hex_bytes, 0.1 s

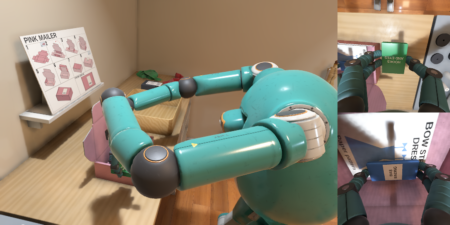R -168 605 798, -10 99 3, -22 0 -98, 104, tips 0 -63 145, 12 59 146, -12 59 147. L -113 491 587, 11 99 0, -21 2 -98, 47, tips 0 33 145, 12 -31 146, -12 -31 147. Base. Camera 635, 3 44 90, 100 -7 0

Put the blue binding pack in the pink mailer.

80080080080080080022B8007EE8008008187FB8008187FB800800800800800800BE3800800800800800800800800800800800800
